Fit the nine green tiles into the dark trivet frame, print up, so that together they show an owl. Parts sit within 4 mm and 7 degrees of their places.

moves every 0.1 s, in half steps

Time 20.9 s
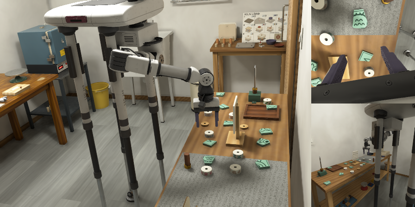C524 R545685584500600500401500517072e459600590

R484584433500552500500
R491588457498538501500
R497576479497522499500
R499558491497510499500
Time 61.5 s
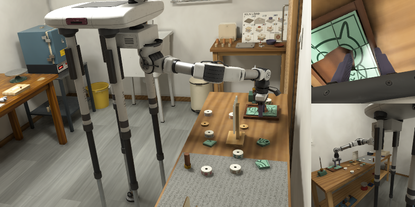C524 R631715666500600500454500411047e560631616

hold
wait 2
R500486500
R499470498500500500524
R499452487500504500500
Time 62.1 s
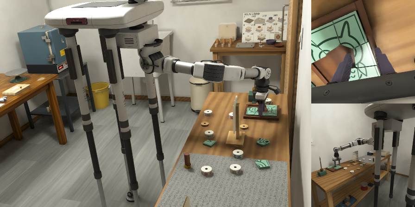C524 R631712666500600500454500411047e560630615

R501442469500510500500
R498452434500518500500
R494472402500526500500
R491488385500530500500e453498451
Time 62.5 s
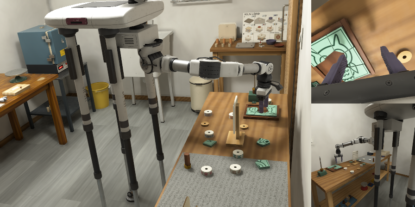C524 R630703653500600500443500418071e554624608

R490498383500530500500
R485502384500532500500
R481500384500532500500
R478500383500530500500
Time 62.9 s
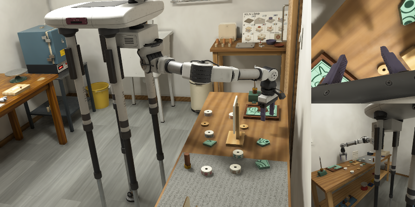C524 R627702627500600500425500434071e543624599

R476500384500530500500
R473500386500532500500
R470500388498532501500
R465500388498530501500
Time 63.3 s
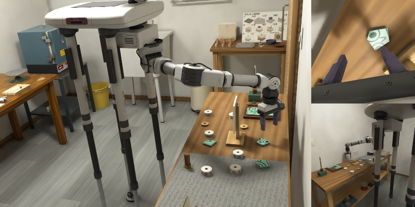C524 R621702602500600500412500453071e533624593

R463500389500530500500
R459500390500532500500
R457502391500532500500
R454502393500530500500
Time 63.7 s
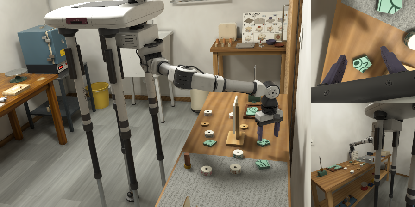C524 R612702578500600500403500475071e524625588

R451500396498530501500
R454500404498526501500
R459504417500522500500
R468516442500514500500
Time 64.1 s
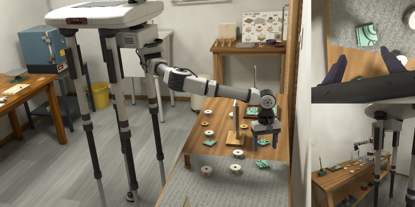C524 R602702557500600500400500495071e518626586

R481526467500506500500
R492528486
R497520495
R500510500
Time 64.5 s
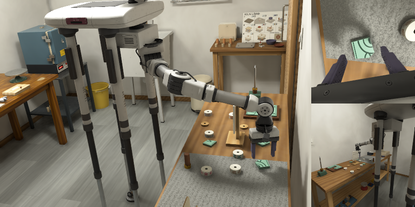C524 R600707553500600500400500497071e518629586

hold
hold
R503518501
R503534498498500501494
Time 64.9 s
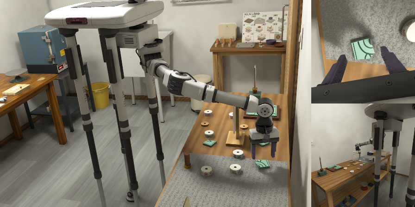C524 R600709553500600500400500497071e518630586

R502542499
R503536501
R500526500
R500514500
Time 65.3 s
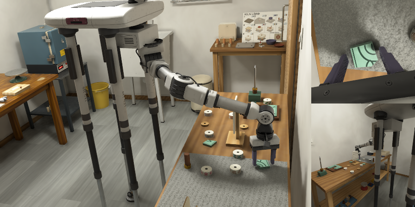C524 R600717553500600500400500497065e520634587

R500506500
R500502500500500500460
R499502498500500500460
R499502498500500500460
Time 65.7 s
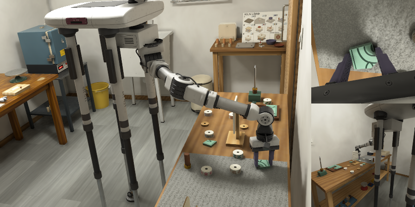C524 R600718553500600500400500497050e520635587

R499500498500500500490
R499500498500500500490
R499500498500500500490
hold
hold
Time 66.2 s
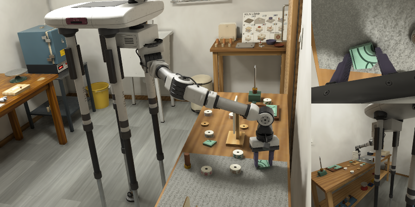C524 R600718552500600500400500498050e520635587

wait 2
R502488499
R502470503
R505446513502494499500
R510430529502486499500
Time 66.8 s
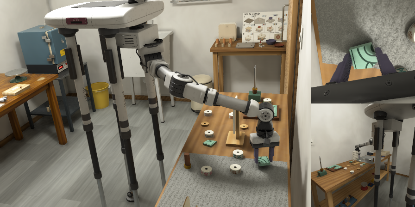C524 R601712553500600500400500496050e519631587

R520440567500472500500
R529460601500460500500
R535480619500456500500
R537492622500456500500
